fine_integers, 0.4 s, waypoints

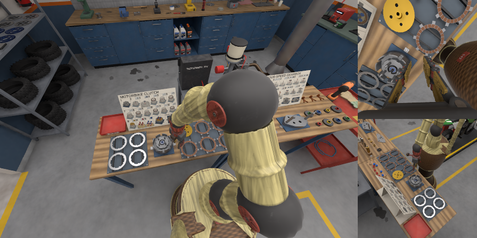R 386 116 128, 1 1 -100, -80 -61 -1, 36. Base. Camera 44 178 926, 55 -11 -83, -20 -98 0
38557,11622,12842,-28041,13889,-48,3607,0,0,0

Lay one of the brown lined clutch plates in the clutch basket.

32324,408,4930,-26602,16647,-57,3605,1,4,0
